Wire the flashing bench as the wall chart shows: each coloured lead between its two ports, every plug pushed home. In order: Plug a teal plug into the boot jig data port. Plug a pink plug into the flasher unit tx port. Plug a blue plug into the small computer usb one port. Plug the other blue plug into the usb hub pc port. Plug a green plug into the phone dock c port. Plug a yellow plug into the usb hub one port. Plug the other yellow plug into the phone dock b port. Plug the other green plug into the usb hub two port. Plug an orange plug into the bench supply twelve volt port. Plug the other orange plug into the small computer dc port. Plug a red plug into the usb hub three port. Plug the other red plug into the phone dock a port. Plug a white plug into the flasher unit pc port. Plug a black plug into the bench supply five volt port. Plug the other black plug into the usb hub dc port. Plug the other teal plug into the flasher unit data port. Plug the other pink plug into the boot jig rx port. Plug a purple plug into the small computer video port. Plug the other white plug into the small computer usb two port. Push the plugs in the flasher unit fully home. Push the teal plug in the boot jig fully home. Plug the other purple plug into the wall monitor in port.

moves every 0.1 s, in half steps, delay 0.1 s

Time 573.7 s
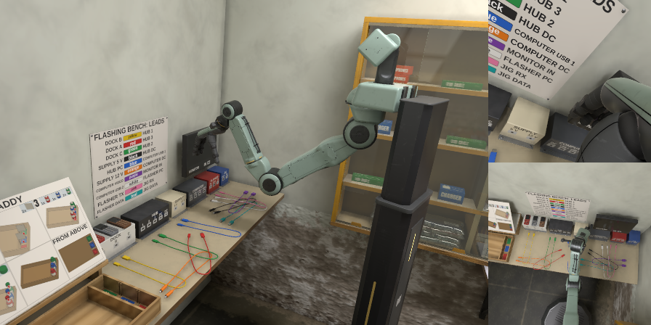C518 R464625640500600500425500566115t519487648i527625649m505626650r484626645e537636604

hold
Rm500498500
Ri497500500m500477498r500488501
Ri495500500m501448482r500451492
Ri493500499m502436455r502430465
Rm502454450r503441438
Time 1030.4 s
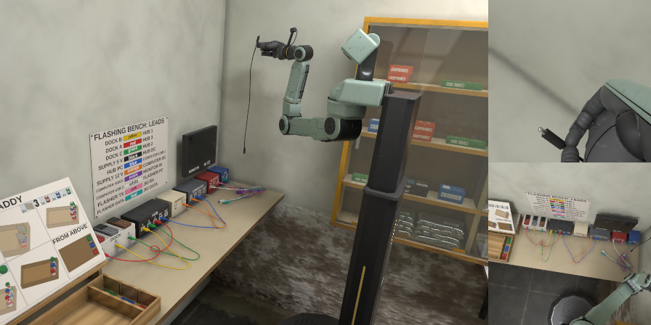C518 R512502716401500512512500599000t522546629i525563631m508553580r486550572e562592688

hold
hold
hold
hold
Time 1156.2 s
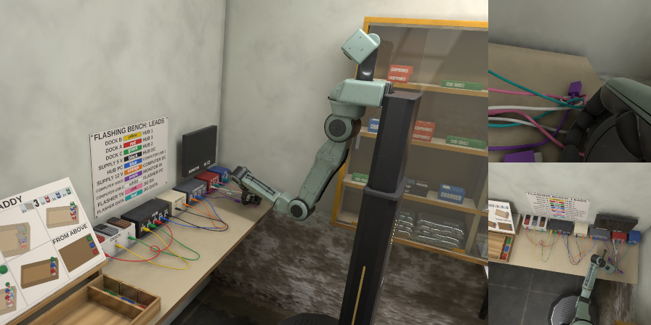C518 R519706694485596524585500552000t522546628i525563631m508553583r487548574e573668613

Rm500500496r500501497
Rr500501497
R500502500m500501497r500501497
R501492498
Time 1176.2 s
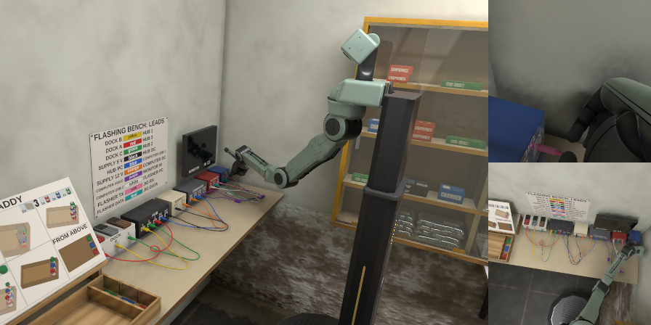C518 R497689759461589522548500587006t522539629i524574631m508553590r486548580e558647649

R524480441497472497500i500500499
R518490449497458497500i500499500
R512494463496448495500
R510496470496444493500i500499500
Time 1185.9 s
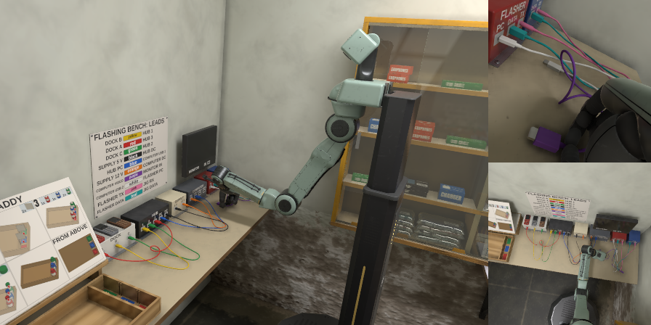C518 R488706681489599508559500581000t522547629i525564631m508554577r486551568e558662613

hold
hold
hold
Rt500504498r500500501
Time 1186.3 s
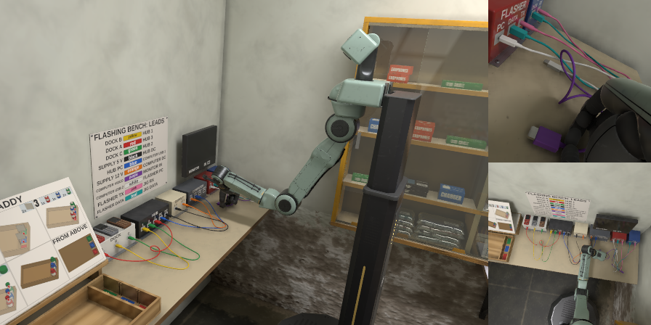C518 R488706681489599508558500581000t522547629i525564631m508554577r486551568e558662613

R500500500501500502500t500502499i500498499m500499502r500500502
R499502498507500508500i500499499m500499505r500499505
R501502498512500513500m500499506r500498506
R503502497513500517500m500499506r500498505
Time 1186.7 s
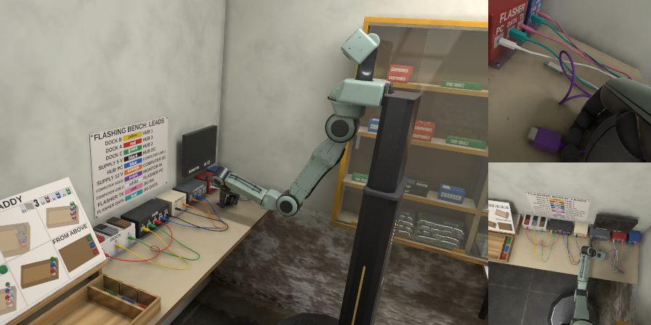C518 R488706681484598511558500581000t522547629i525565631m508553581r486550572e559663613

R502502499514500519500r500499504
R502502499514500519500m500500503
R502504499514500519500
R502504499514500519500
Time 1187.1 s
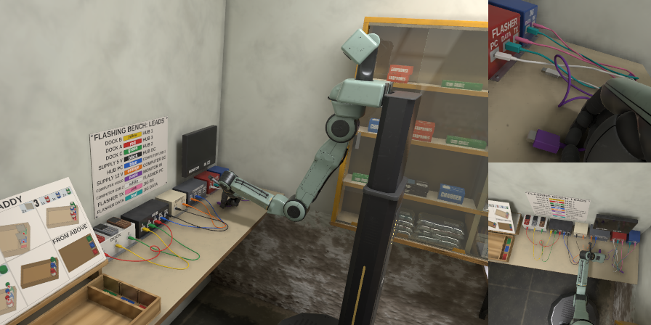C518 R488705681471593521558500581000t522547629i525565631m508552586r486549577e567667609

R502504499514500519500
R500504500511500516500m500500501
R500504500508500512500
hold
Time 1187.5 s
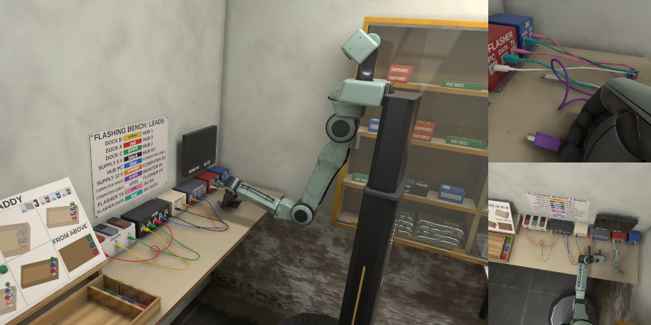C518 R488705682460587528558501581000t522547629i525565631m508552587r486549577e574669605

R500502500502500501500r500500501
hold
hold
R498504499492500488500
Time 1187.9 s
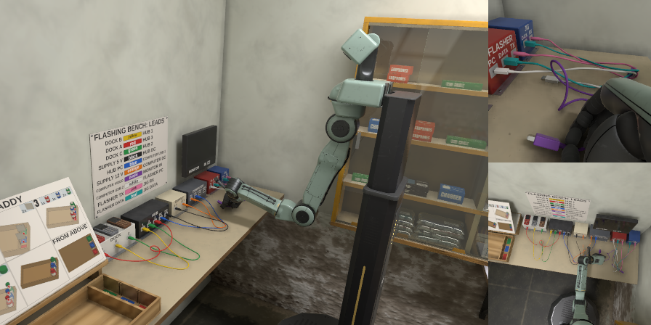C518 R488705682458586530558500581000t522547629i525565631m508552587r486549578e576670604

R495504497483500478500
R494504495480500475500
R494504493480500475500i500498500
R494502493482500474500
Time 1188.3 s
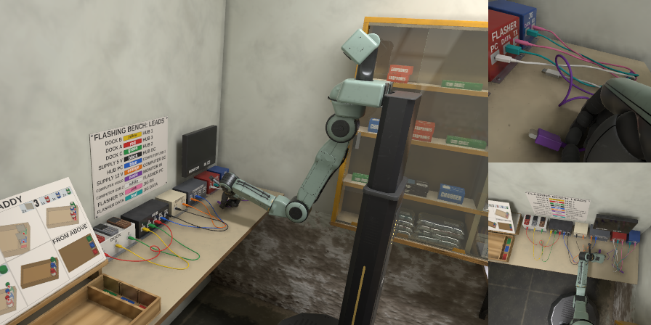C518 R487706681471594520558500581000t522548629i525565631m508552587r486549578e569667607

R494502493482500476500
R494502493487500483500
R496502493491500490500
hold
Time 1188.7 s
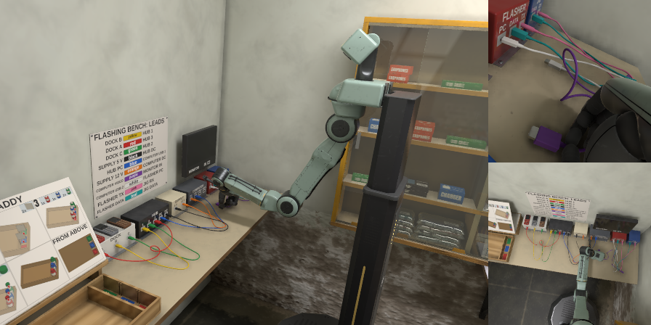C518 R487706679486598510558500581000t522548629i525565631m508552587r486549578e559663612

hold
R500502500499500498500
hold
hold
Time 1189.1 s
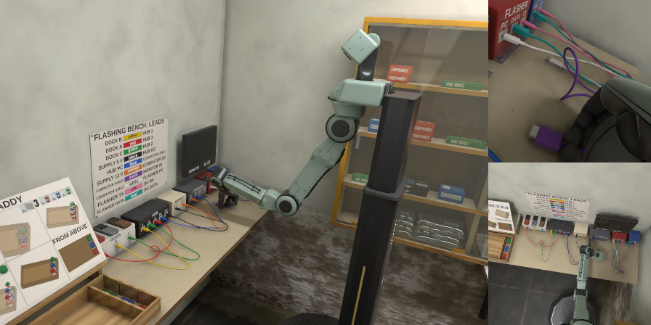C518 R487706678487599509558500581000t522548629i525565631m508552587r486549578e558663612

hold
Rt500499500i500501500
Rt500494500i499505500m500500502r500500501
Rt500491501i499509500r500500502
R500502500t500491501i499509500
Rt500493500i499507500
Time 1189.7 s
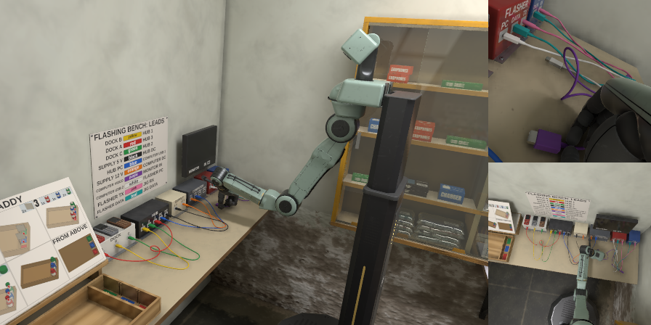C518 R487706678487599509558500581000t522544628i524569631m508552589r486549579e558663612

Rt500495500
Rt500496501
hold
Rt500501500i500499500
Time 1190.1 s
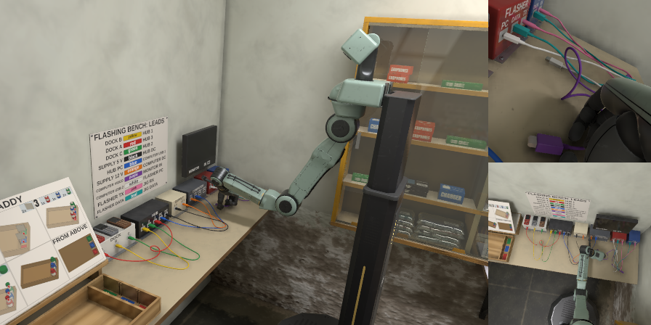C518 R487706678487599509558500581007t522537628i524575630m508552589r486549580e558663612

R500502500501498502500t500504499i500496499m500500498r500500497
R500498500507494510500t501505498i501495498m500500496
R502492501515488521500r500500496
R503490503516484526500t500498501i500502501m499500503r500500503
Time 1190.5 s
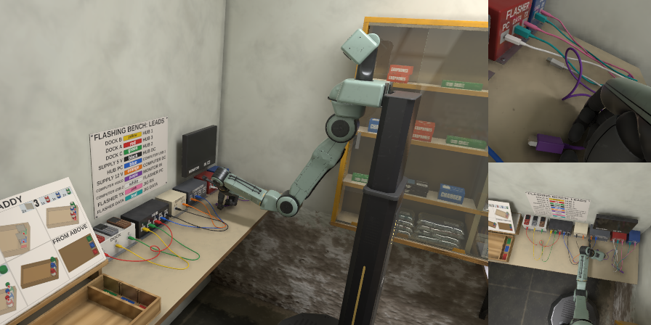C518 R487706678484598511557500582003t522540627i524572629m508552587r486549577e560664611

R504492505516484526500m500500503
R501496504516486525500m500500503r500500503
R501498502513488523500m500500501
R500498500508492514500
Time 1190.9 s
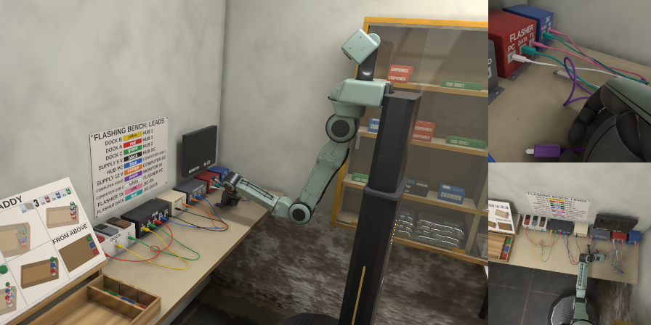C518 R486704679464592518547501589005t522539628i524574630m508552589r486549580e573669606

hold
hold
R500502500
hold
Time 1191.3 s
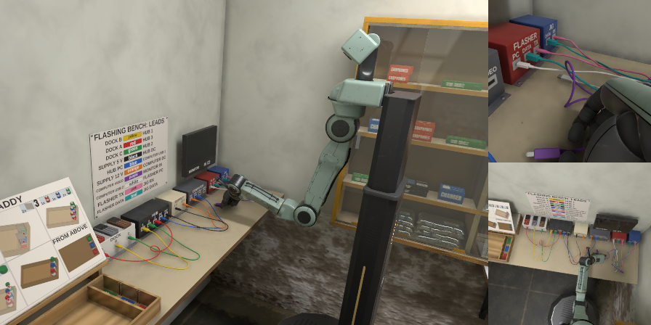C518 R486703680458588520543500590006t522538628i524574630m508552589r486549580e578670604

hold
hold
R502502499
hold
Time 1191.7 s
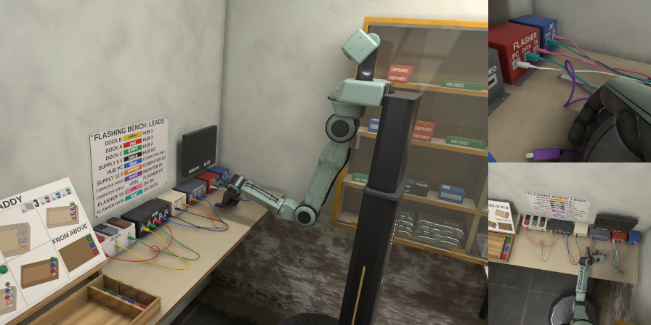C518 R486703680458588520543500590006t522538628i524574630m508552589r486549580e578670604

R500500500
hold
hold
hold
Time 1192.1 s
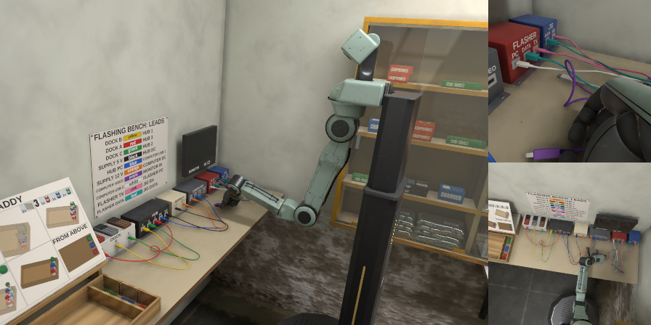C518 R486704679458588520543500590006t522538628i524574630m508552589r486549580e578670604

R500498500500482500500
R501496502500464500500
R501496502501458502500
R499498502501458502500
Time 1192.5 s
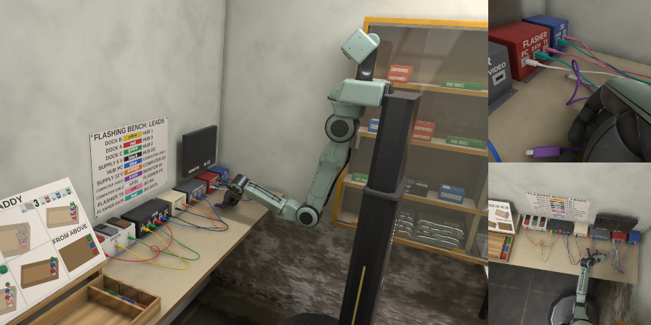C518 R486703679456589514531500595006t522538628i524574630m508552589r486549580e581671603

R499502502500462500500
R501506502500466500500
R502510501501480502500
R502512499501494502500
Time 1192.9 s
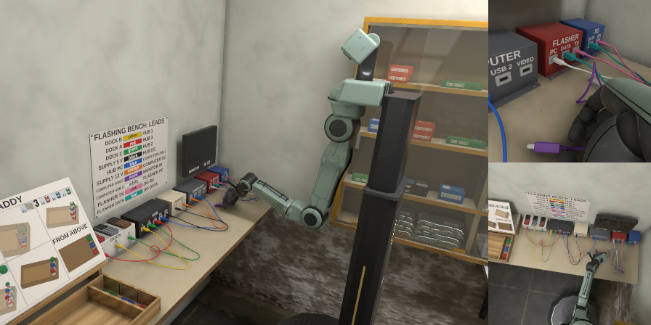C518 R486704679454589501502500600006t522538628i524574630m508552589r486549580e586672602

hold
hold
hold
hold
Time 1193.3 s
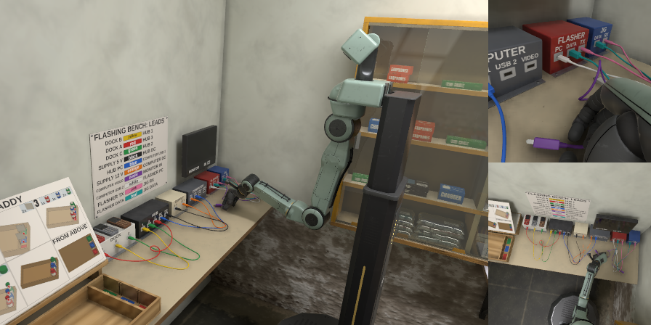C518 R486705679453588500500500600006t522538628i524574630m508552589r486549580e587672602

hold
hold
hold
R499500502500488500500
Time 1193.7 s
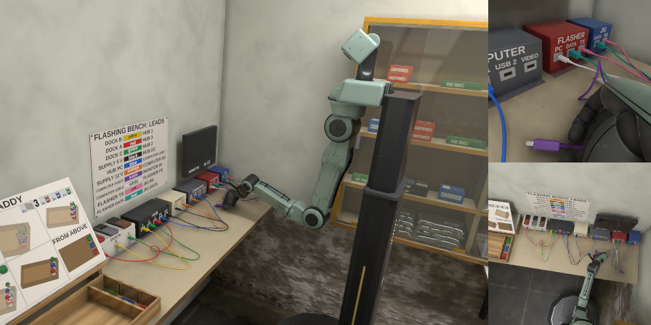C518 R486705679453588500500500600006t522538628i524574630m508552589r486549580e587672602

R497498503500478500500
R498498501500484500500
hold
R500500500
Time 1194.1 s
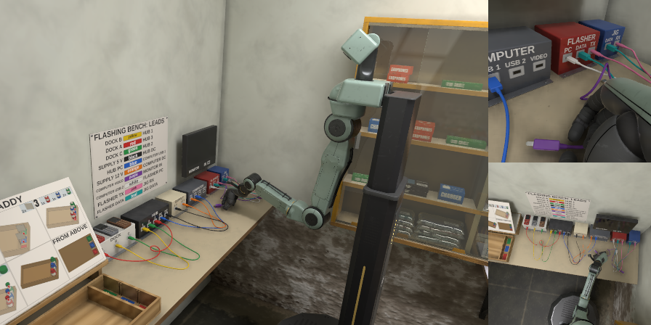C518 R485705679453588495489500599006t522538628i524574630m508552589r486549580e588672602

hold
Rt500502500i500499500
Rt500505500i500495500
hold
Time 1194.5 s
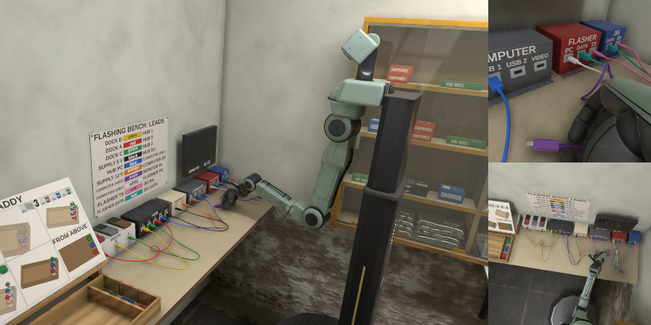C518 R485705679453588495489500599006t522539628i524574630m508552589r486549580e588672602

Rt500504500i500495500
Ri501495500
Rt500502500i501495500
Rt500503500i501495500
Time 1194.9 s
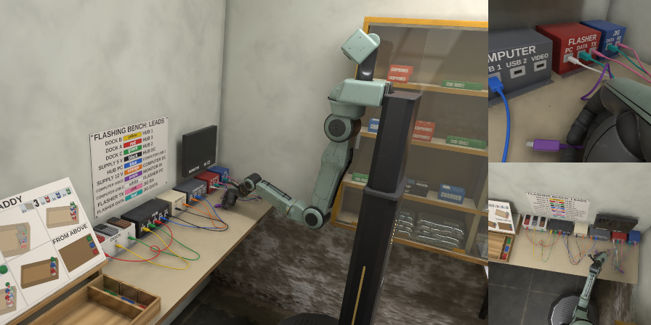C518 R485705679453588495489500599000t522544629i524568631m508552589r486549580e588672602

Rt500504500i500495500
Ri500495499
Rt500505500i501495499
Rt500501499i501498499
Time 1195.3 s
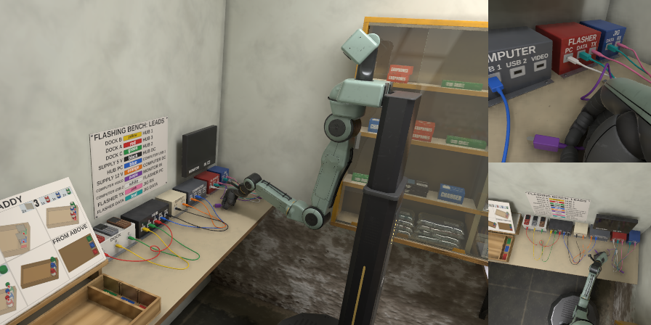C518 R485705679453588495489500599000t522545629i525564632m508552589r486549580e588672602

Rt500503498i501496498m500500499r500500499
Rm500500496r500500496
Rt500504498
Rm500500496r500500496
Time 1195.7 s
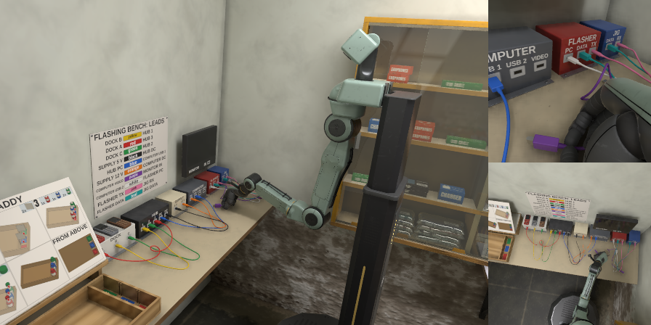C518 R485705679453588495489500599000t523545629i525563631m508552588r486549578e588672602

Rm500500497r500501497
Rm500500497
hold
Rt500502498i500499498m500500501r500500501
